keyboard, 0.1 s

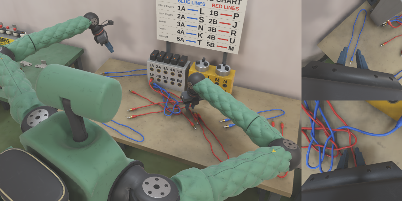R 169 1043 1174, -8 97 25, 95 0 30, 22. L -262 898 1539, 41 91 9, 20 0 -98, 27. Base. Camera 1076, -2 65 76, 100 3 0

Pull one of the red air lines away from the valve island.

-
